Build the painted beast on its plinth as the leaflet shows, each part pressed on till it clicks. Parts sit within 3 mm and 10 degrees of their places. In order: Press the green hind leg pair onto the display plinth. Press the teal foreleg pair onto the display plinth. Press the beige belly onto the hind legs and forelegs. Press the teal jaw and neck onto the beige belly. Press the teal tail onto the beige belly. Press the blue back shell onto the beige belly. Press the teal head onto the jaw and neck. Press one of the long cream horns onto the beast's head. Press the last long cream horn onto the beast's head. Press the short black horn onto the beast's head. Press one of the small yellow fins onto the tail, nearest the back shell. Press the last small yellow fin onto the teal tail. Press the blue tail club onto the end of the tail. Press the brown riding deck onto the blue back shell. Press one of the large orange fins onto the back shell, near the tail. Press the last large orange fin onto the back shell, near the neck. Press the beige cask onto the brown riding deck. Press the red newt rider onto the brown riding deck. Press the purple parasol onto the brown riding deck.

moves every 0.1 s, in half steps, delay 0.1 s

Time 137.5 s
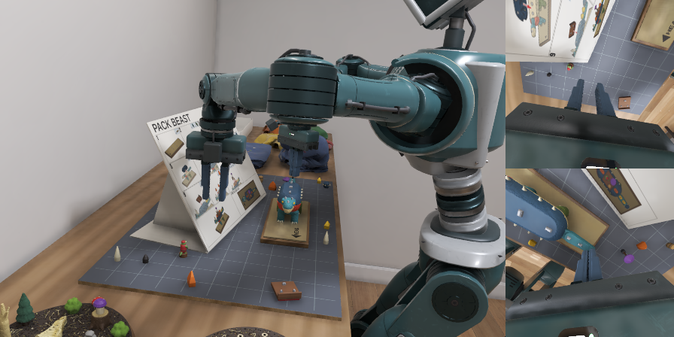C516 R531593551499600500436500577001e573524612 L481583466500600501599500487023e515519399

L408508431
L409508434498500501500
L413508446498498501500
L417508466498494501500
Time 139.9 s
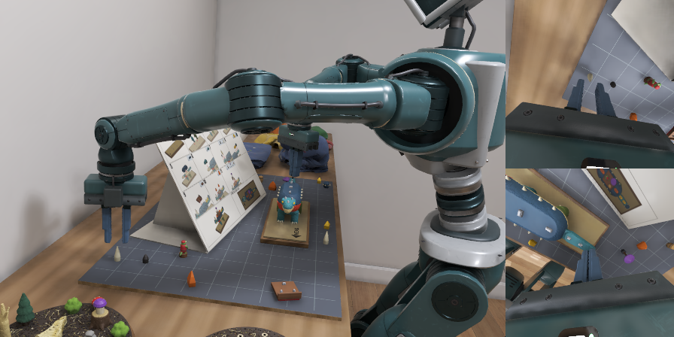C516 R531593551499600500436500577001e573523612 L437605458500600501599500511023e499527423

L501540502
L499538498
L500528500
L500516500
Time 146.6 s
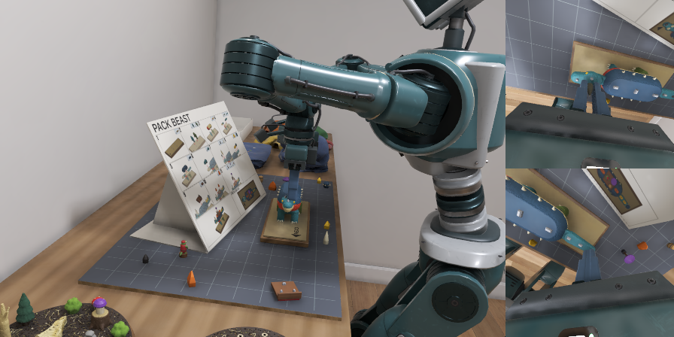C516 R531593550500600500436500577000e573523611 L527590499500600500514500599011e497515434

hold
hold
L500502500
L500506500500500500510
L500504500500500500507
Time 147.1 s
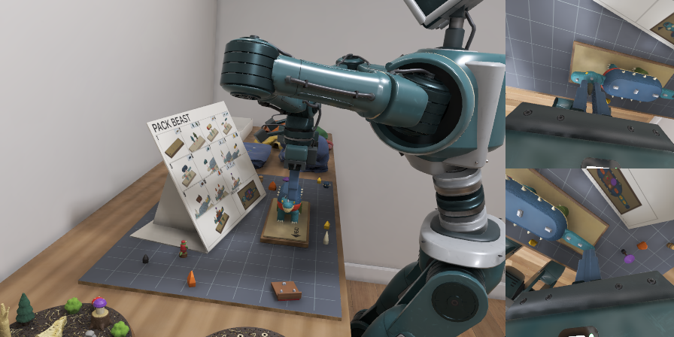C516 R531593551500600499436500577000e573523612 L527591499500600499514501599011e497515434

hold
hold
R500498500 L500498500
R501490502 L500488500
R505484506500496500500 L501474502e504480498
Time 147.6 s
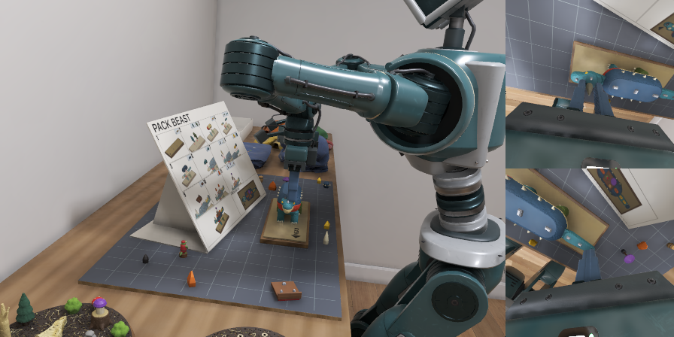C516 R531593551500600499436500577000e573523612 L527591499500600499514501599018e497515434

R517490520500484500500 L503456501500496500500e506470495
R530502536500472500500 L504442503500492500513e508468494
R543510552500458500500 L505434509500484500500e508464494
R550514562500452500500 L506434511500478500500
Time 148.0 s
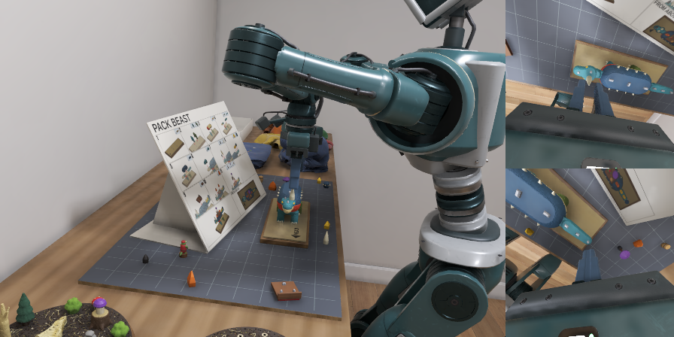C516 R535591555500600499428500569000e578522615 L527582499499600499511501599023e498509433

R540512551500462500500 L505448509500480500500
R526508532499476498500 L503466505500486500500
R511504512499488498500 L501484502
hold
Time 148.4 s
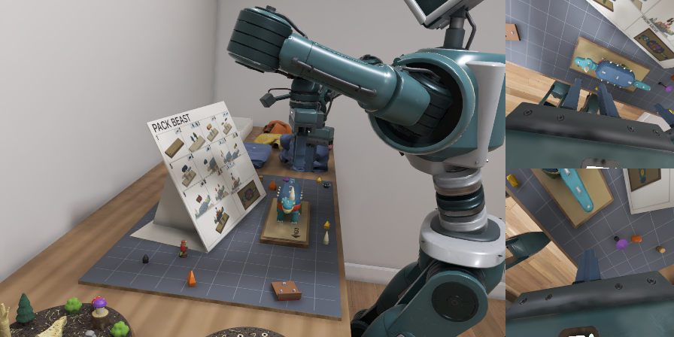C516 R543593566500600499411500546000e590523623 L528570501499600500497500600031e500503433

R500500500
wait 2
R500496500 L500496500
R500482500e500482500 L500484500e501482497
R500466500e500466500 L500466500e501468497
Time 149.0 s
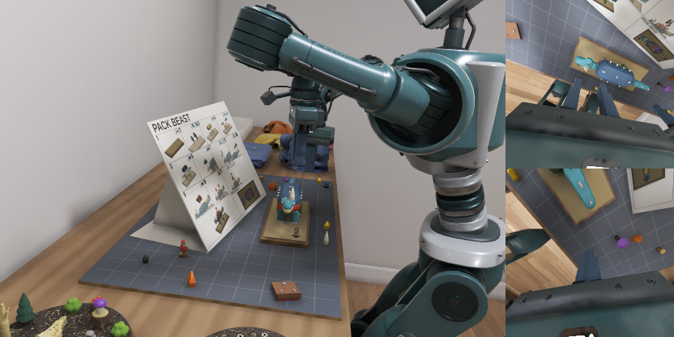C516 R543593566500600499411501545000e591523623 L528569501499600499497501600031e500503433

R500456500e500460500 L500454500e501460497
R500458500e500462500 L500458500e501462497
R500466500e500466500 L500466500e499466498
R500472500e500468500 L500472500e498468501
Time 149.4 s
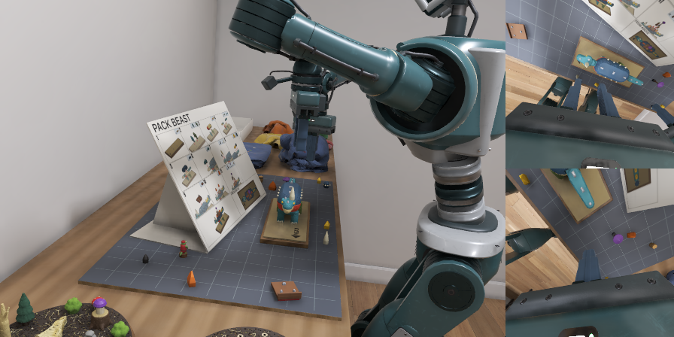C516 R543584566500600499411500545000e591515623 L528561501499600500496500600031e500495433

R500482500e497474499 L500482500e496474502
L500496500e497488504
hold
hold
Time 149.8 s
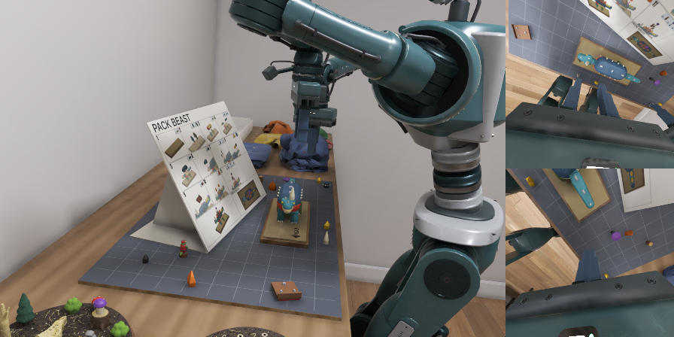C516 R543580566500600499411501545000e591510623 L528557501499600499497501600031e500490433

hold
hold
B501498505
B502495518
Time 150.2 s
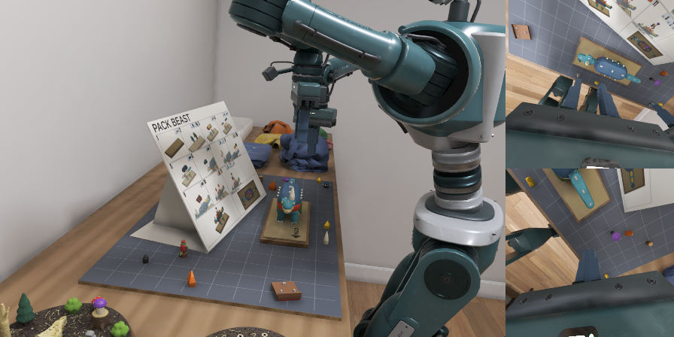C516 R543580566500600499410501545000e591510623 L528557501499600499496501600031e500490433

B504490536
B507485551
B509482560
B509482564
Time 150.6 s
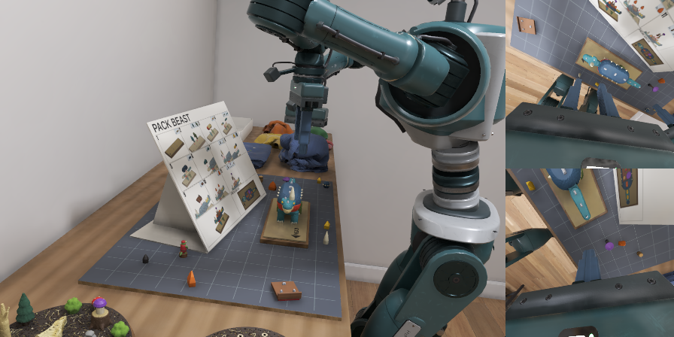C516 R536580563500600499406500533000e579510625 L528557497499600499484500599031e507490427

B508483562
B507484555
B506487543
B504493526
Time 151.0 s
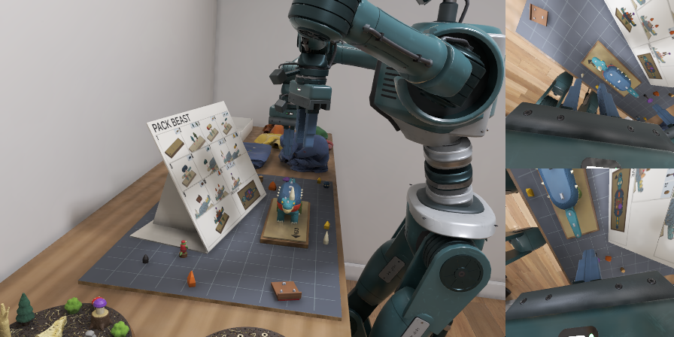C516 R525580557500600499401501516000e555510626 L529557490499600499467500594031e521490418

hold
hold
hold
hold
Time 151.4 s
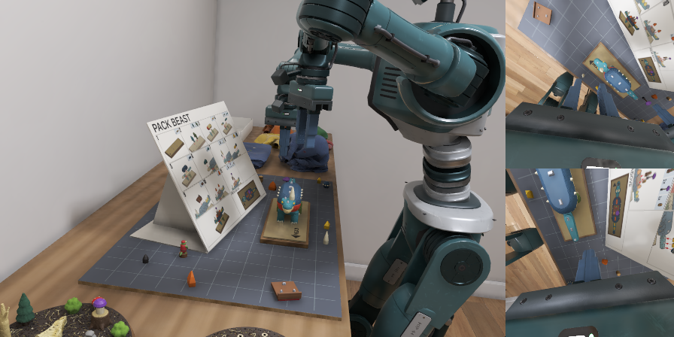C516 R523580556500600499401501513000e549510625 L530557489499600499464500593031e525490416

hold
hold
R504504498500508500500 L505514502
R507510496500520500500 L513530502500500500492
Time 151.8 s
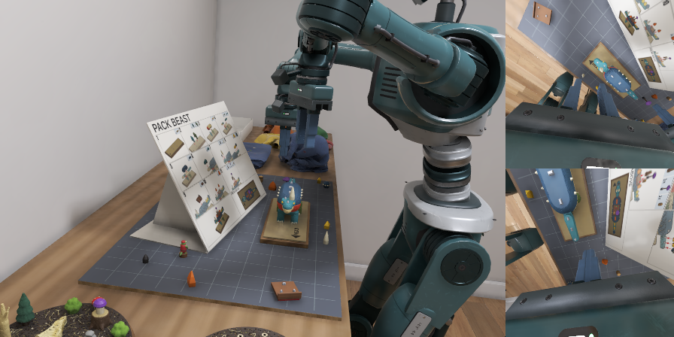C516 R523580556500600499401500514000e550510625 L530557489499600499464500593031e525490416

R513520491500536500500 L522558504
R518528486500550500500 L532582506
R521534484501562502500 L539600507
R526536484501568502500 L544608506e468560542
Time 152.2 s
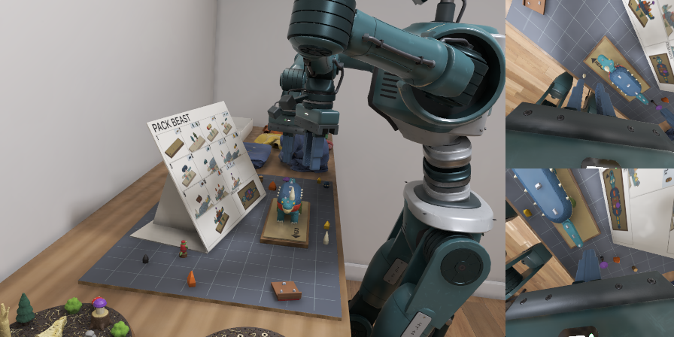C516 R526585554500600499410500544000e549513624 L535572491500600499464501593023e521495419

R522530486500560500500 L547610507e469566548
R515524490500546500500 L542604507e475574547
R510518493500526500500e496508497 L535586507e484566538
R504514495500512500500 L527566504e491552530
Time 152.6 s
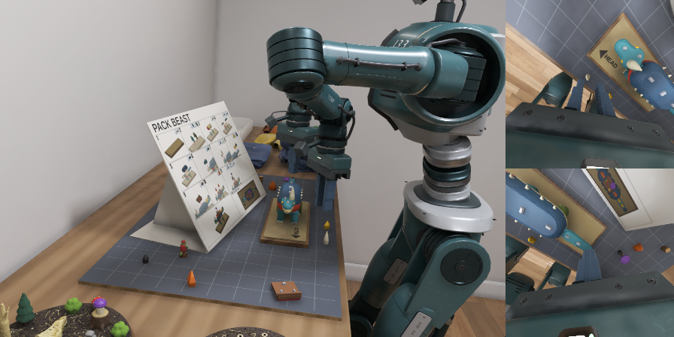C516 R531592551500600500434500575000e547518623 L545595492500600499464501593023e514510429

R502510499 L514544502
L504530500
L500516500
hold
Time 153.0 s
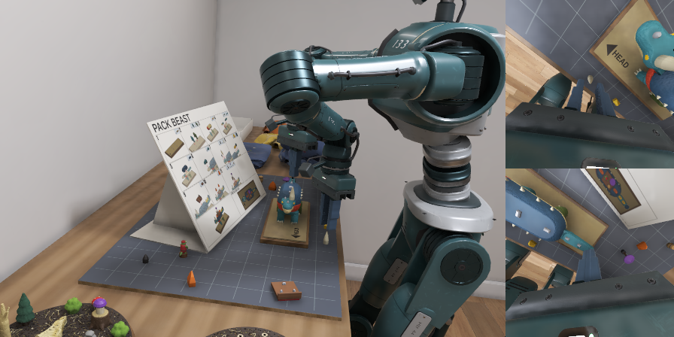C516 R531593551500600500437500577000e547519622 L548604493500600500464500593023e513519433

L500500500
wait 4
L501512502500498500500e504524495
L501526502e508542489
L501534502
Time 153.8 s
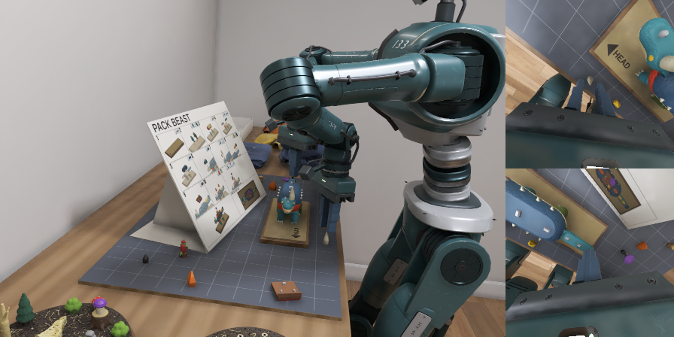C516 R531593551500600500437500577000e547519622 L548606493500600500463500593023e513522433

L500536500
L500530500
L502522499e507524496
L500512500e511526490
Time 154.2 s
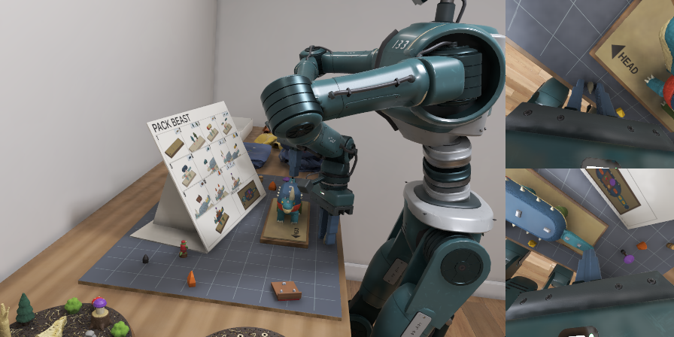C516 R531593551500600500437500577000e547519622 L548613493500600500463500593023e515528433

Le510520488
L500500500
hold
hold
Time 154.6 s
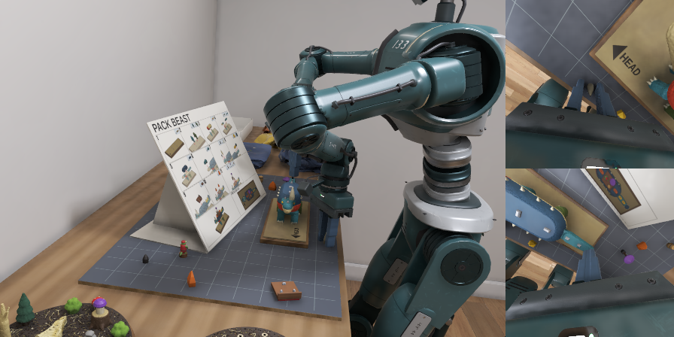C516 R531593551500600500437500577000e547519622 L548614493500600500463500593023e516532431

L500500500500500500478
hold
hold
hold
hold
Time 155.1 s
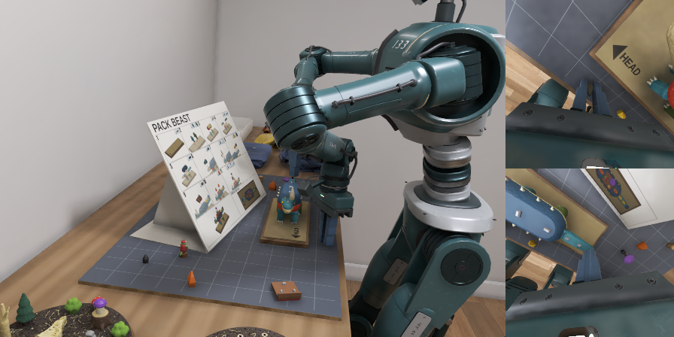C516 R531593551500600500436500577000e547519622 L548614493500600500463500593011e516532431

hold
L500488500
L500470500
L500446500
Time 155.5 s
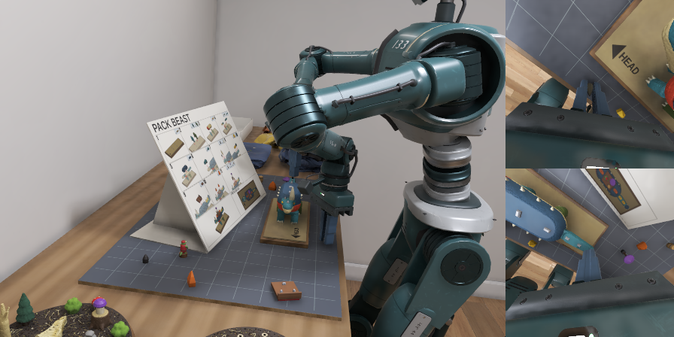C516 R531593551500600500436500577000e547519622 L548612493500600500463500593011e516532431

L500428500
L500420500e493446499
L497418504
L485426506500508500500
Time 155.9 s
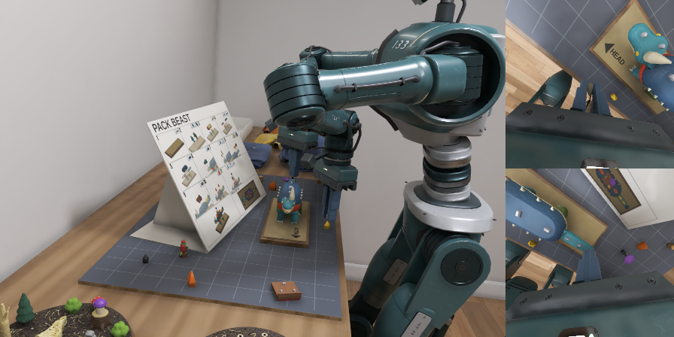C516 R531593551500600500436500577000e547519622 L548596493499600500463500593012e515523429

L469438509499520498500
L443452516499534498500
L421464521500546500500
L414470522500550500500
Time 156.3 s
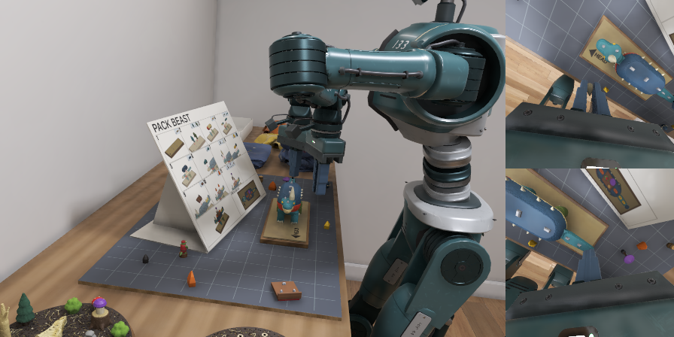C516 R531593551500600500436500577000e547519622 L539584496500600500482500598011e515512427

L423478520500546500500e500472504
L447500514501532502500e498490505
L468522508501520502500
L486532503
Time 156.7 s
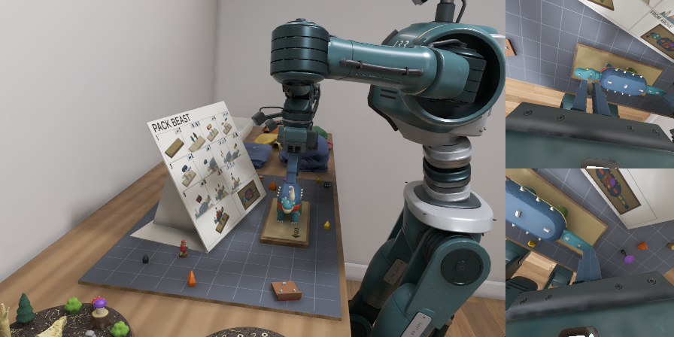C516 R531593551500600500437500577000e547519622 L524582500500600500511500599011e515508427

L496530502500504500500
L500518500
hold
L500502500
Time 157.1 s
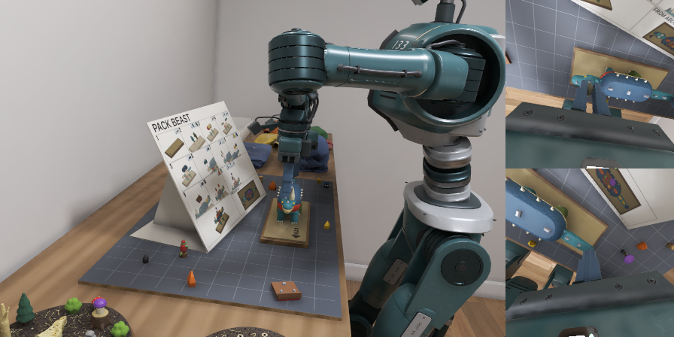C516 R531593551500600500436500577000e547519622 L523587500500600500514500599011e515511428

hold
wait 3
L500502500
L498506501
L497512499
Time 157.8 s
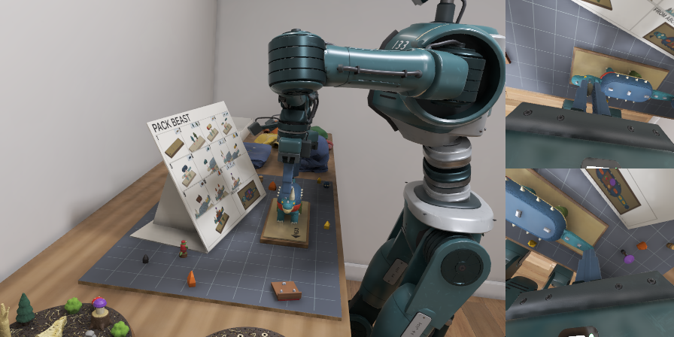C516 R531593551500600500437500577000e547519622 L523587500500600500514500599011e515511428

L499516498
L500514500
L500510500
L500508500
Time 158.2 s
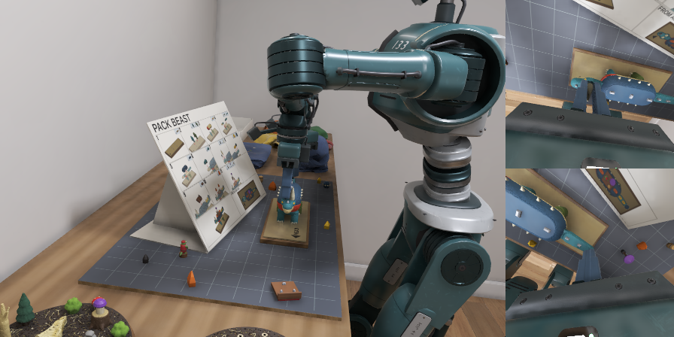C516 R531593551500600500437500577000e547519622 L523590500500600500514500599011e514513429

L502506499
hold
hold
hold
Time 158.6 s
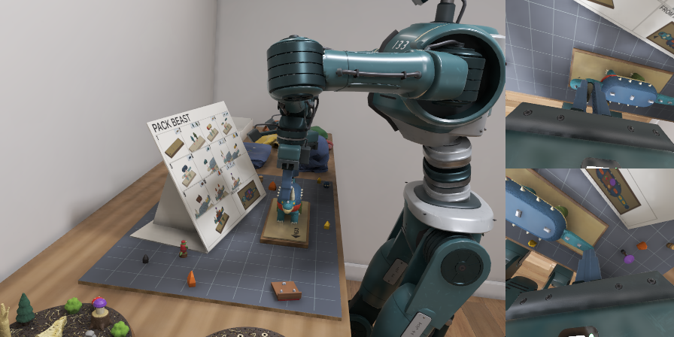C516 R531593551500600500436500577000e547519622 L523591500500600500514500599011e514513429

R500512500 L500510500
R500520500 L500516500
R500516500 L502524499
L502528499
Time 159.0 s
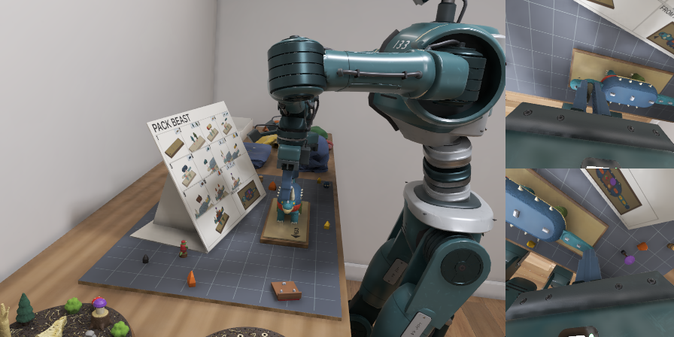C516 R531594551499600500436499577000e547520622 L523591500499600500514500599011e514514429

L502528499
L502526499
R500510500 L502516499
R500504500 L502502499
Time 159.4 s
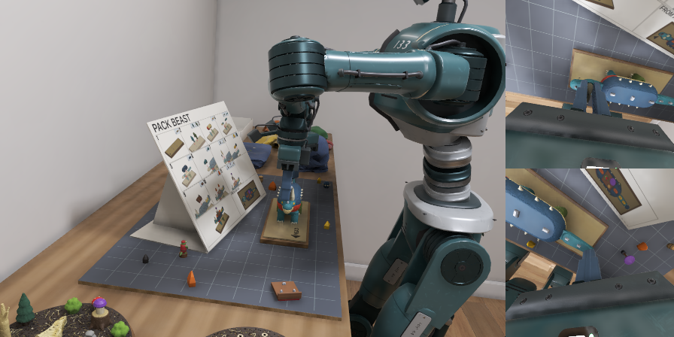C516 R531594551499600500436499577000e547520622 L523591500499600500514500599011e514514429

R500498500 L502496499
R500494500 L500494500
R500492500 L500492500
R500496500 L500494500
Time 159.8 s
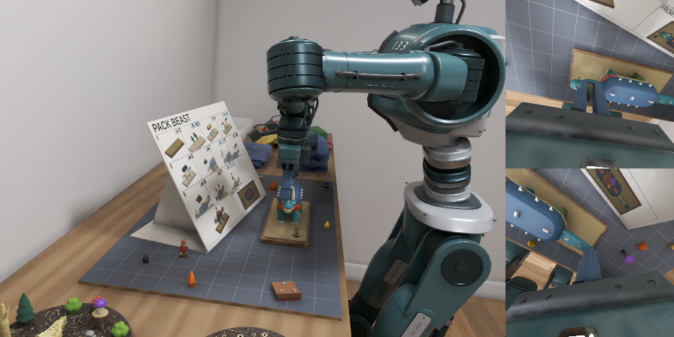C516 R531593551500600500437500577000e547520622 L523590500500600500514500599011e514514428

hold
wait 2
L500502500
L500504500500500500510
L501502502500500500506
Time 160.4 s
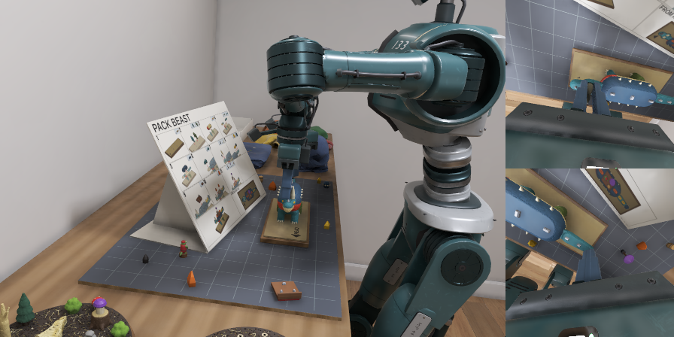C516 R531593551500600500436500577000e547519622 L523590500500600500514500599011e514514428

hold
L500502500
L499500498
L500486500
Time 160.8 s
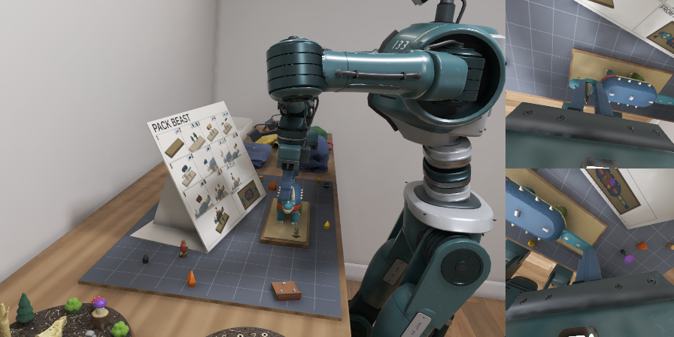C516 R531593551500600500437500577000e547519622 L523591500500600500514500599017e514514429

L500468500e502478495
L500442500e503460494
L500424500500500500505
L495424494
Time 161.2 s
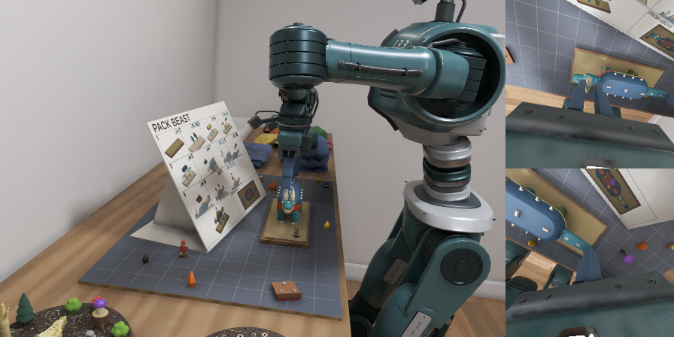C516 R531593551500600500436500577000e547519622 L523581500500600500514500599017e515509428

L487440484502502499500
L470476464502508499500
L450512443500512500500
L436532425498516501500
